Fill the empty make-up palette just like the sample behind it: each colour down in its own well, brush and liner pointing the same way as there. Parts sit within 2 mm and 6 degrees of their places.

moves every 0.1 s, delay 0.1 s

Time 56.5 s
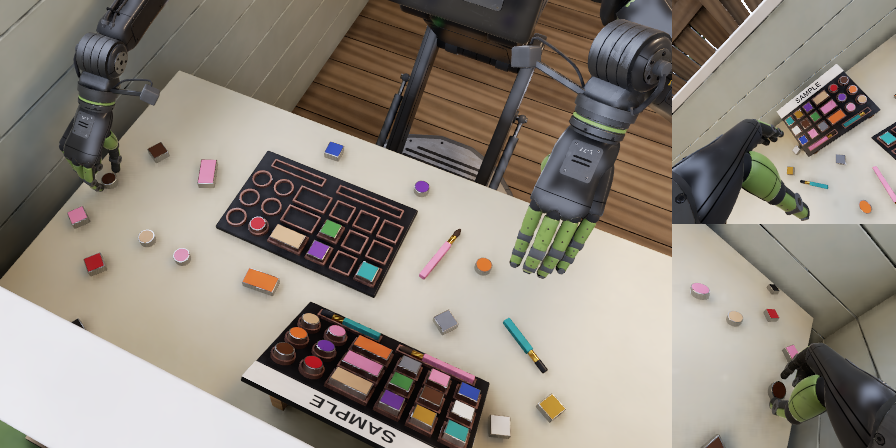C557 R394734421500600499455500411017t515525625i515570625m506543574r490540566l479539560e433678513 L559666353500600500547500588096t515512623i521394624m504394625r487393622l472396602e630663390

R501502500
Ri500495500
Rt500502499i500497499
Rt501507498i501493498m500500498r500500498l500500498
R501497501t501511496i501490497m500500497r500500497
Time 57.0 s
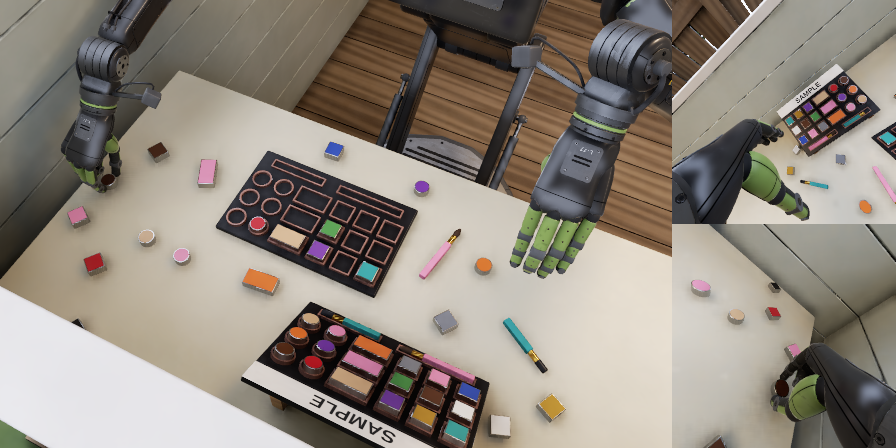C557 R394735420500600499455500411012t515528625i515567625m506543574r490540566l479539560e433678513 L559665353500600500547500588096t515512623i521394624m504394625r487393622l472396602e630663390

R501491501m500500497l501500497
R502483500t501511497i502489498m500500497r500500497
R508477498500500499500m500500497r500500497l501501497
R517475496500500498500i502489497m500500497
R531476491499500497500m500500497r500500497l500500498
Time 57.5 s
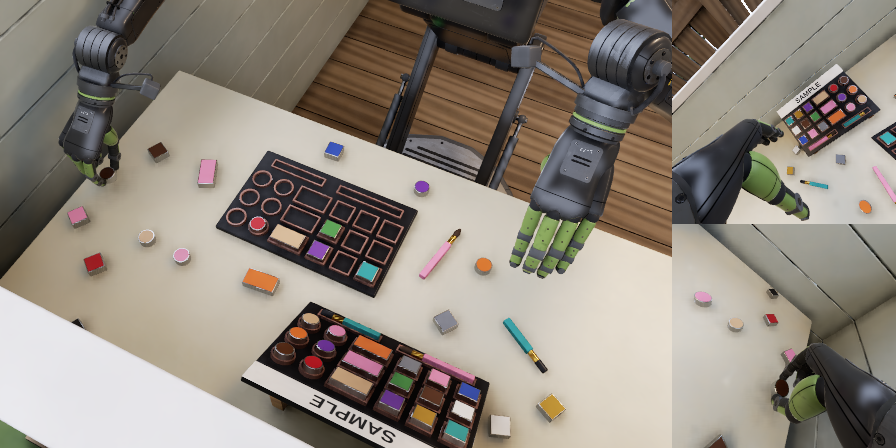C557 R397728420501600499455500411011t515529624i516567626m507544570r490540562l479540555e433677514 L559665353500600500547500588096t515512623i521394624m504394625r487393622l472396602e630663390

R543479486498500496500m500500497l500500498
R550485483498500496500m500500497r500501497l500500498
R552490483498500496500e500500491
R553495483498500495500m500500497r500501498l500501498
R552497483497500495500
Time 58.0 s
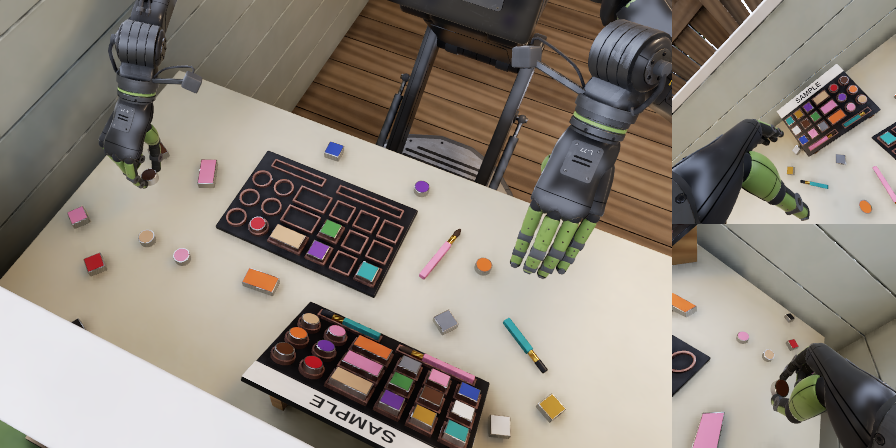C557 R420720411508600496455500411011t515529624i516566625m507544565r490541558l479540553e432676513 L559666353500600500547500588096t515512623i521394624m504394625r487393622l472396602e630663390

R553501483498500495500
R551504484498500495500m500501499r500501499l500501499
R547507485498500495500
R540509487498500496500
R529511491499500497500m500501500r499501499
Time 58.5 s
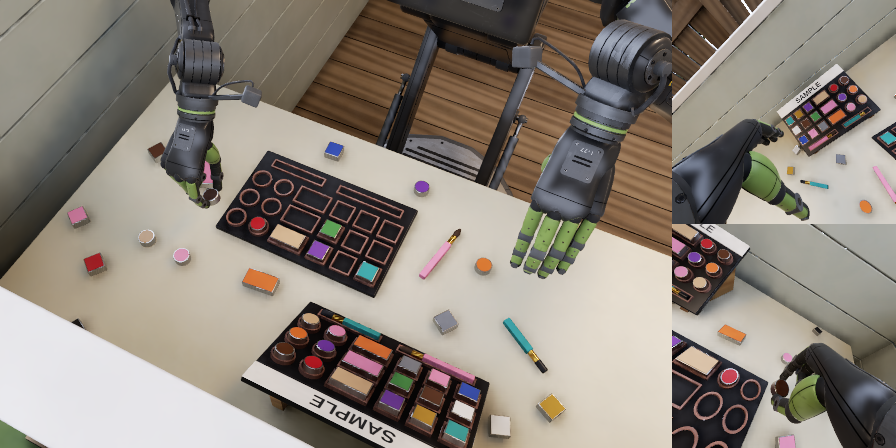C557 R447722402516598491454500411012t515529624i516566625m507544563r490542556l478542551e435681505 L559666352500600500547500588096t515512623i521394624m504394625r487393622l472396602e630663390

R519511494499500498500
R509509498
R504505500
R501501501
R500500501
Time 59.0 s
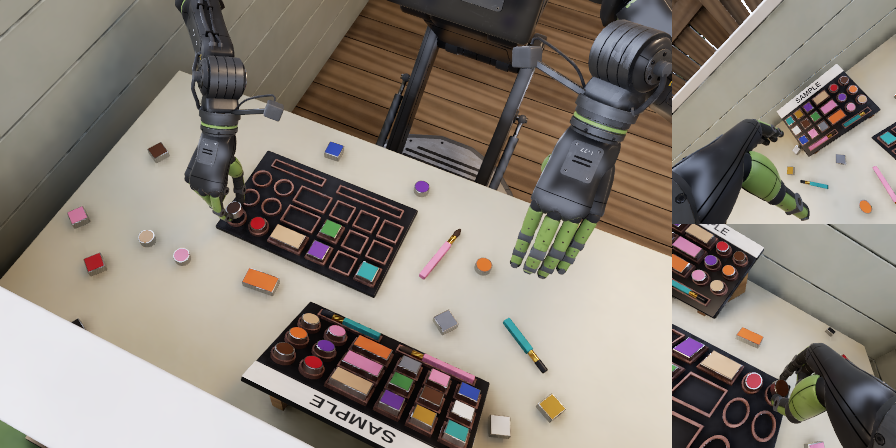C557 R454727399519598490454500411012t515529624i516566625m507545563r489543556l478542551e437685501 L559666353500600500547500588096t515512623i521394624m504394625r487393622l472396602e630663390

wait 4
R500499501
hold
hold
R500503502
R500507502499499500500
R500509502
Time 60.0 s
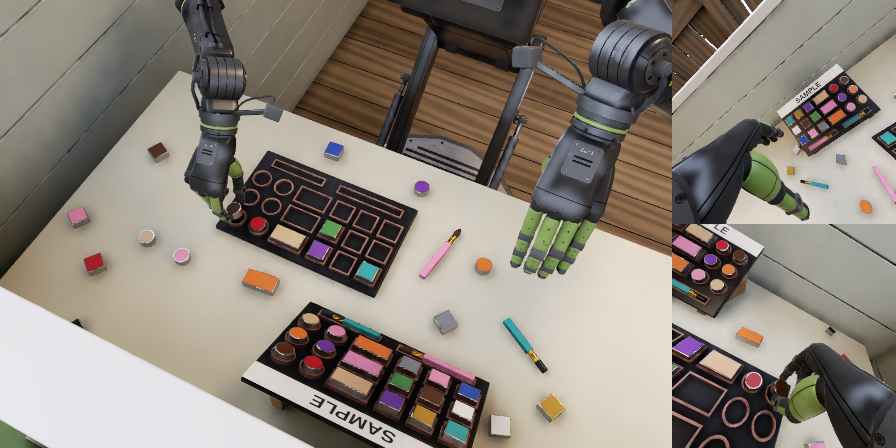C557 R454728400519598490454500411012t515529624i516566625m507545563r489543556l478542551e437686502 L559666353500600500547500588096t515512623i521394624m504394625r487393622l472396602e630663390

R500507502
R499503502
R498501502501500501500
R499501501503500505500t502511497
R501501500505500510500e501496489
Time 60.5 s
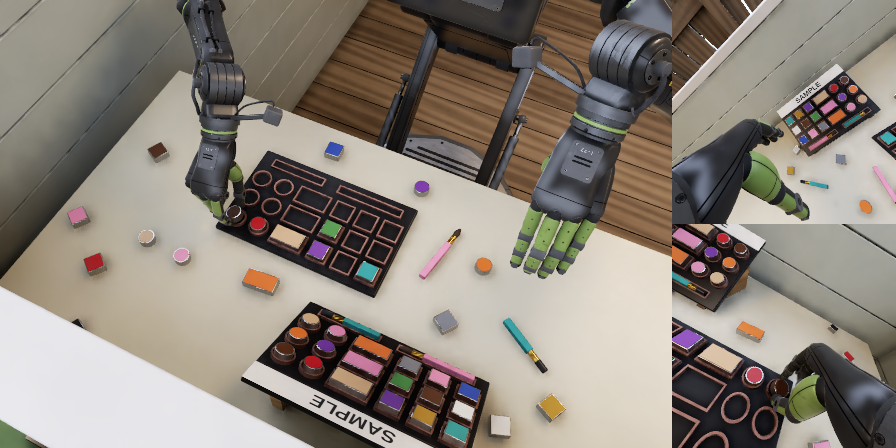C557 R454731400518598490455500411012t516529624i516566625m507545563r489543556l478542551e437687503 L559666353500600500547500588096t515512623i521394624m504394625r487393622l472396602e630663390

R502501500506500513500
R502500500506501512500t500509498i501493498
R501500500503501508500t499503499i500497499
R500499500501500503500t499499500i500501500
Rt499497500i500503500
